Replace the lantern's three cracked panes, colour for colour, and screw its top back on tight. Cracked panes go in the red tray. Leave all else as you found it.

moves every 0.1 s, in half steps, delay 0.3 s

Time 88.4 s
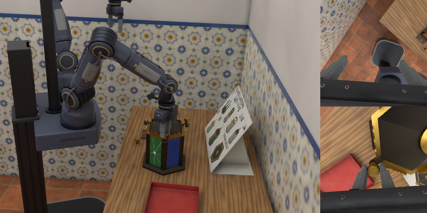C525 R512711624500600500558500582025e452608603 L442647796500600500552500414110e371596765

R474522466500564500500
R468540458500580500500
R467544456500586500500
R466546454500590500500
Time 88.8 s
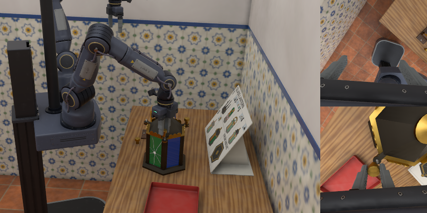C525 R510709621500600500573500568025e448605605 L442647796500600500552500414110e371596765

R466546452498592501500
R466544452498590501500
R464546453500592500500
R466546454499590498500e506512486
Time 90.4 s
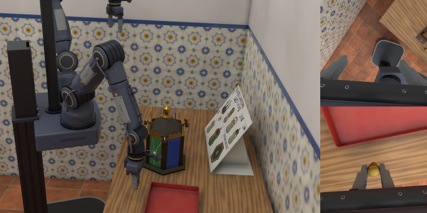C525 R483748582500600501471501404025e458616596 L442646796500600500552500414110e371596765

R496526497
hold
R498504501
R498500501
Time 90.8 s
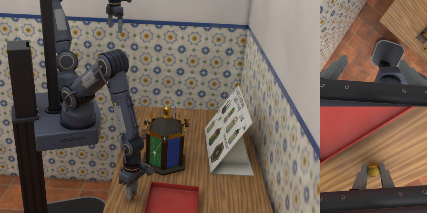C525 R481757578500600500448500415025e462623592 L442646796500600500552500414110e371596765

hold
R498500501500500500510
hold
hold
hold
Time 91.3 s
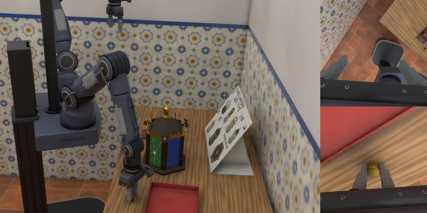C525 R481758578500600500448500415025e463624591 L442647796500600500552500414110e371596765

hold
hold
R498470501
R500442500
R506416504500502500500
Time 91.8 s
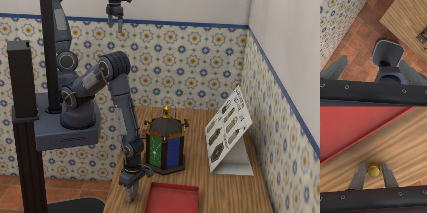C525 R481758578500600500448500415035e463624591 L442647796500600500552500414110e371596765

R519412511502508499500
R553422527502522499500
R587438542500536500503
R605448551500542500500
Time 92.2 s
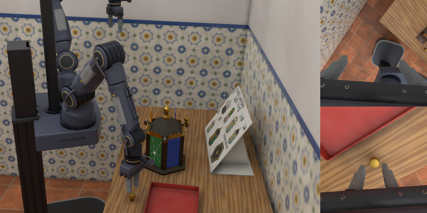C525 R482745579500600500447500415035e458617596 L442646796500600500552500414110e371596765

R610448553500546500500e530494539
R605448555500546500500
R601448560500546500500
R597444571500548500500
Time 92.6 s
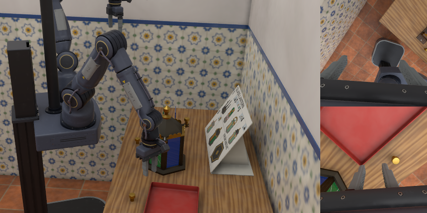C525 R500732588500600500427500432037e458610606 L442647796500600500552500414110e371596765

R587444578500548500500
R574442588499550498500
R561442597499550498504
R546442609502550499500
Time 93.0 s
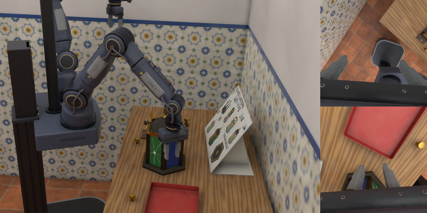C525 R521721601500600500408500460038e465610615 L442647796500600500552500414110e371596765

R532446611502548499500
R520446619500548500500
R511448617500546500500
R506448622500544500500
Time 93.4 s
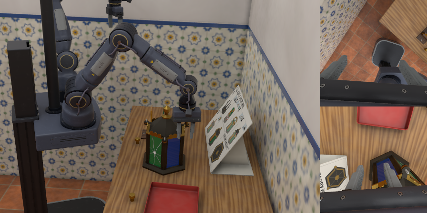C525 R533709623500600500400500495042e468608626 L442647796500600500552500414110e370596765

R504454618500544500500
R505476606500540500503
R503504583500532500500
R500530549502518499500e516514523
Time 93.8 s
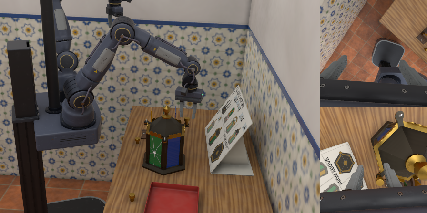C525 R536698648500600500404500528042e466605637 L442647796500600500552500414110e370596765

R500542518e517514507
R499532498e513510500
R498512496500500500500
hold
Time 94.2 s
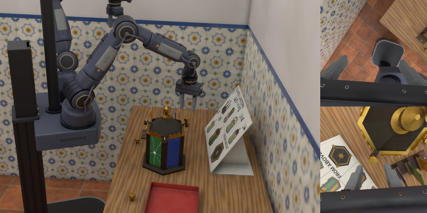C525 R536701663500600500411500545045e468606646 L442647796500600500552500414110e370596765

hold
R499520498500500500495
R498542496
R498550496
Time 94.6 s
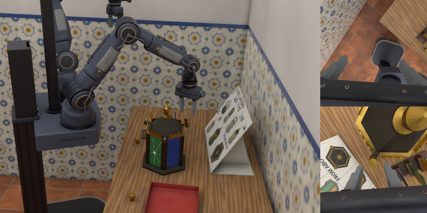C525 R536704663500600500411500545045e470607647 L442647796500600500552500414110e370596765

R499538498
R497522499
hold
hold
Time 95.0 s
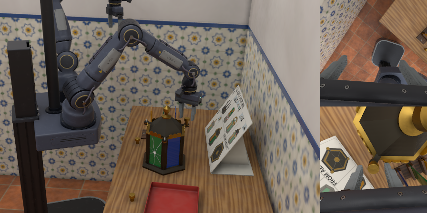C525 R536712662500600500411500546041e472609648 L442647796500600500552500414110e370596765

R499498498502500499474
hold
hold
hold
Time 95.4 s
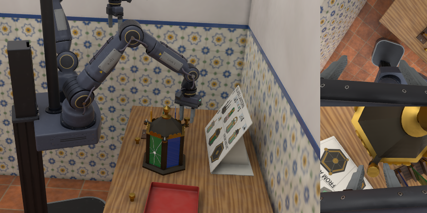C525 R536713662500600500411500546033e473610648 L442647796500600500552500414110e370596765

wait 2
R497498499500452500500
R497498499500402500500
R497498499500380500500
R497498499500378500500
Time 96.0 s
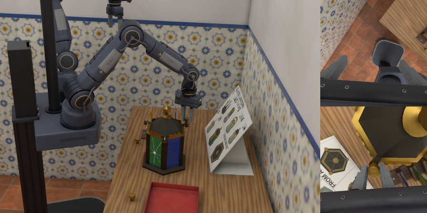C525 R537713662500600500410500543024e473610648 L442647796500600500552500414110e370596765

R497498499500376500500
R496498500500376500500
R496498500500378500500
R496498500500378500500
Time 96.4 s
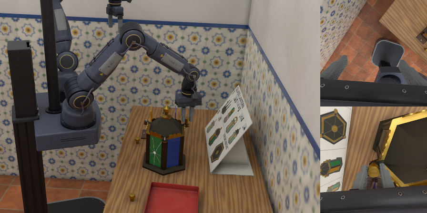C525 R537713662500600500409500458024e475611642 L442647796500600500552500414110e370596765

R496498500500378500500e509514464
R496498500500374500500
R496498500501374502500
R495498498501374502500
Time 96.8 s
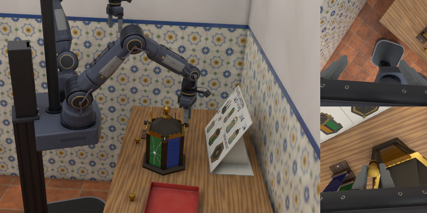C525 R537713662500600500475500403024e476613636 L442647796500600500552500414110e370596765

R495498498500376500500
R495498498500376500500
R496498497500376500500
R496498497498378501500
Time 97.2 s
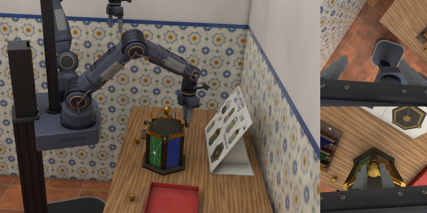C525 R537713662500600500560500420024e477615629 L442647796500600500552500414110e370596765

R496498497498376501500
R496500497500376500500
R496500497500376500500
R496498497500378500500e509522473
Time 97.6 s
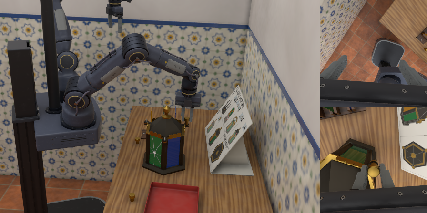C525 R537713663500600500600500498024e479618624 L442647796500600500552500414110e370596765

R496498497500376500500
R496498497500384500511
R497498499500424500500
hold
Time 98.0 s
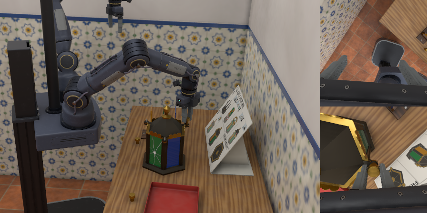C525 R537713662500600500564500577024e480622619 L442647796500600500552500414110e370596765

hold
hold
R499500498500500500500
R499500498500508500500
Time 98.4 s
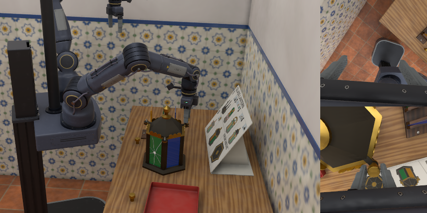C525 R536713662500600500525500597035e481624616 L442647796500600500552500414110e370596765

R497500499500550500500
R498498501500596500500
R498498501500618500500
R498498501500620500500
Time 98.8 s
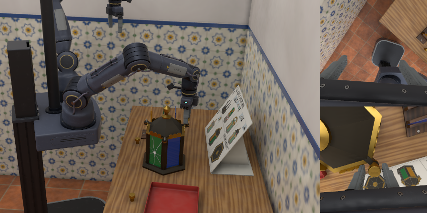C525 R537713662500600500530500595035e481624616 L442647796500600500552500414110e370596765

R497498499500622500500e496488520
R497498499500624500500
R497498499500624500500
R498498501500624500500
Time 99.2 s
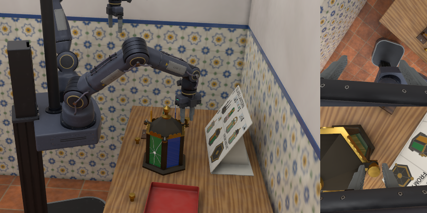C525 R536713662500600500591500541035e480620620 L442647796500600500552500414110e370596765

R497498499500622500500
R499498498500624500500
R497498499500622500500
R498498501500622500500
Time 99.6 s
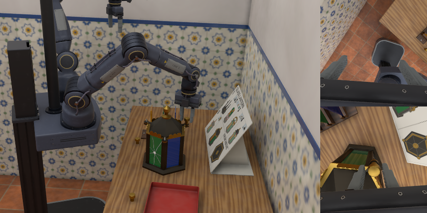C525 R536713662500600500588500453035e478617625 L442647796500600500552500414110e370596765

R498498501500622500500
R499498498500622500500e497492521
R499498498500624500500
R499500498500624500500
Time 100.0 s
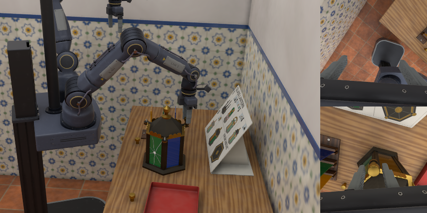C525 R536713662500600500519500402035e477614631 L442647796500600500552500414110e370596765

R498500501500624500500
R498498501500622500500
R497498499500624500500
R499498498499624498500
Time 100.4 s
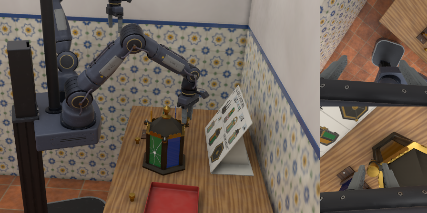C525 R537713662500600500435500424035e476612636 L442647796500600500552500414110e370596765

R497498499499622498500
R497498499500614500500
R497500499500574500500
R499500498500530500500
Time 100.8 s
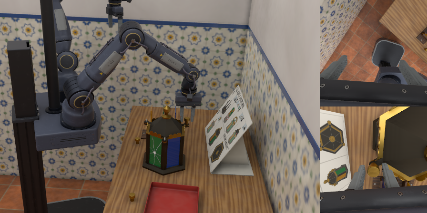C525 R537713662500600500400500503035e474611644 L442647796500600500552500414110e370596765

hold
hold
R497498499500498500485
hold
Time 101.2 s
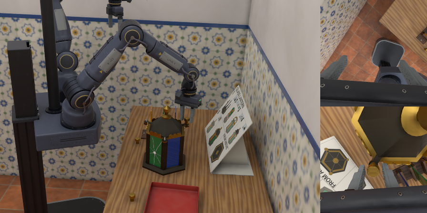C525 R536713662500600500411500546035e473610649 L442647796500600500552500414110e370596765

hold
hold
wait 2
R497498499500492500500
R497498499500452500500
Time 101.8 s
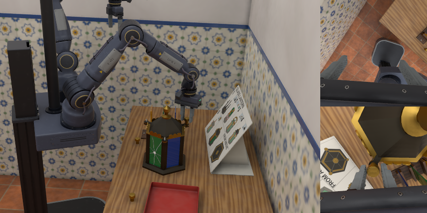C525 R537713662500600500411500546025e473610648 L442647796500600500552500414110e370596765

R497498499500406500500e507504465
R497498499502382499500
R497498499502378499500
R497498499500378500500
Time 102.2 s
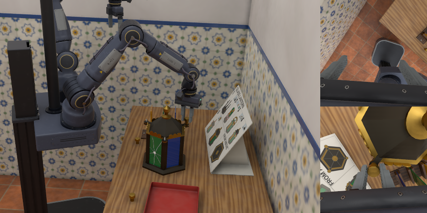C525 R537713662500600500406500533025e474610647 L442647796500600500552500414110e370596765

R497498499500376500500
R496498500500374500500
R496498500500376500500
R496498500501376502500
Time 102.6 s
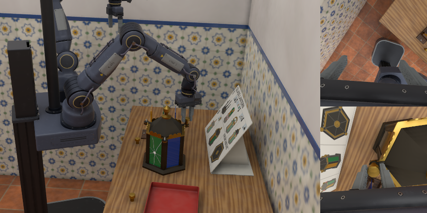C525 R537713662500600500414500449025e475611639 L442647796500600500552500414110e370596765

R496498500501378502500
R496498500500376500500
R495498498500376500500
R495498498498378501500
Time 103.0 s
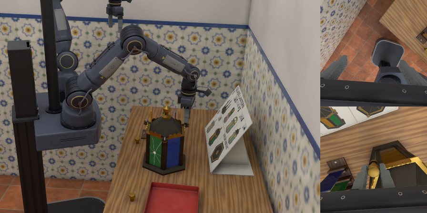C525 R537713662500600500487500401025e476613633 L442647796500600500552500414110e370596765

R496498497498376501500e510520471
R496498497498378501500
R496498497500374500500
R496498497500376500500
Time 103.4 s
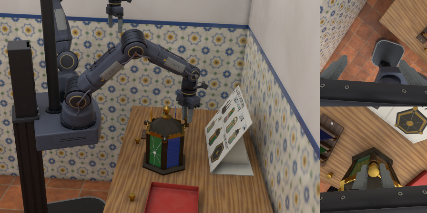C525 R537713662500600500561500421025e478615628 L442647796500600500552500414110e370596765

R496498497500378500500
R496498497500378500500
R496498497500376500500
R497498499500376500500
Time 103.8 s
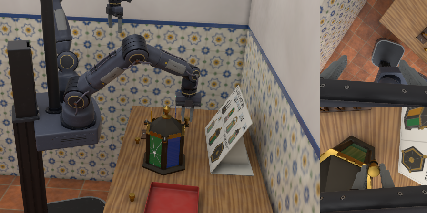C525 R537713662500600500599500510025e479619622 L442647796500600500552500414110e370596765

R497498499500386500510
R497498499500428500500
R497498499500470500500
hold
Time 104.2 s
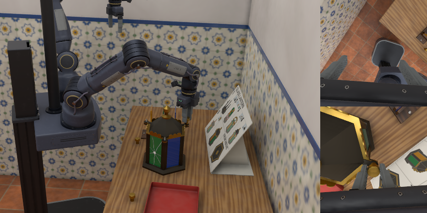C525 R537713662500600500554500584025e480623618 L442647796500600500552500414110e370596765

hold
hold
R499500498500508500500e503504496
R499500498500550500500e500498504
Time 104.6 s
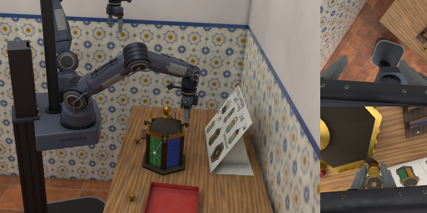C525 R536713662500600500524500597035e481624616 L442647796500600500552500414110e370596765

R497500499500596500500
R498498501500620500500
R498496501500624500500
R498498501500624500500
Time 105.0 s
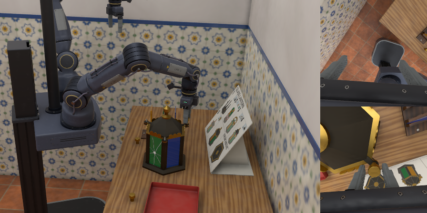C525 R536713662500600500538500593035e481624616 L442647796500600500552500414110e370596765

R497498499500622500500
R497498499500624500500
R497498499500622500500e497490521
R497500499500622500500
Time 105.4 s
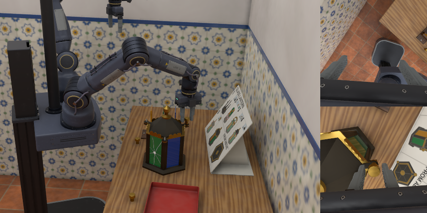C525 R536713662500600500595500530035e479620621 L442647796500600500552500414110e370596765

R499498498500626500500
R497498499500622500500
R498498501500624500500
R498498501500626500500
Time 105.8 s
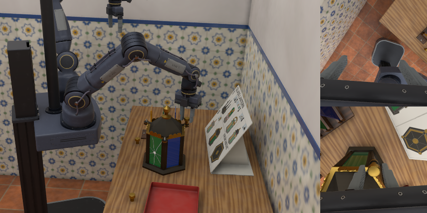C525 R536713662500600500583500444035e478617626 L442647796500600500552500414110e370596765

R499498498500624500500
R499498498500624500500
R497498499500622500500
R498498501500622500500e498492523
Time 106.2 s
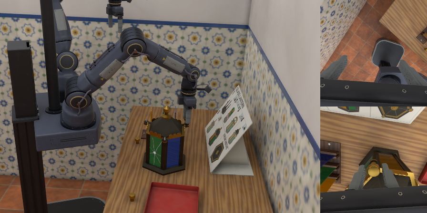C525 R536713662500600500508500400035e476614632 L442647796500600500552500414110e370596765

R497500499500622500500
R499500498500622500500
R499500498500624500500
R500498500499626498500
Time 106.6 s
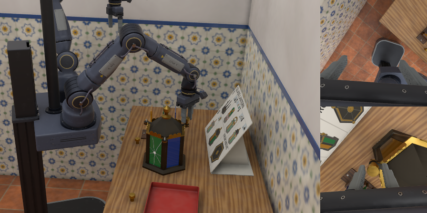C525 R536713662500600500426500432035e475612638 L442647796500600500552500414110e370596765

R497498499499614498500
R497498499500572500500
hold
R499498498500504500500
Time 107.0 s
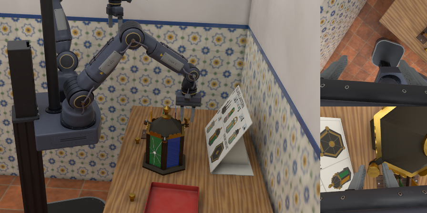C525 R537713662500600500401500516035e474610645 L442647796500600500552500414110e370596765

R497498499
hold
hold
hold
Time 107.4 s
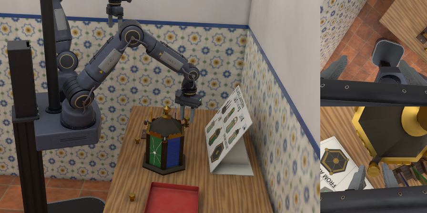C525 R537713662500600500411500546035e474610648 L442647796500600500552500414110e370596765

R497500499502500499485
hold
R499498498
hold
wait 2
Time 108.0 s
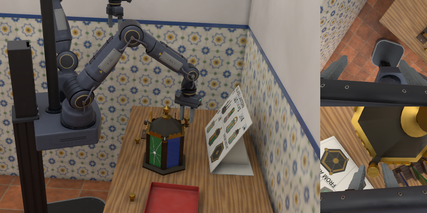C525 R536713662500600500411500546034e473610647 L442647796500600500552500414110e370596765

R498498501500472500500
R498498501500426500500
R498498501500392500500
R497498499500378500500
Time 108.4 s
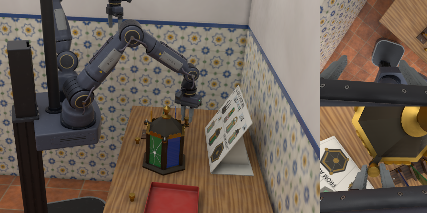C525 R537713662500600500410500544025e473610647 L442647796500600500552500414110e370596765

R497498499500376500500
R496498500500376500500
R496498500500374500500e508512463
R496498500501378502500
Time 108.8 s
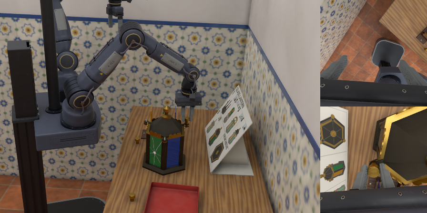C525 R537713662500600500405500470025e474611642 L442647796500600500552500414110e370596765

R496498500501378502500
R496498500501376502500
R496498500500376500500
R495498498500374500500
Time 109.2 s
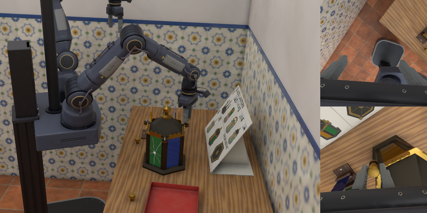C525 R537713662500600500465500406025e476613635 L442647796500600500552500414110e370596765

R495498498500374500500
R495498498499374503500
R495498498498376501500
R496498497500376500500
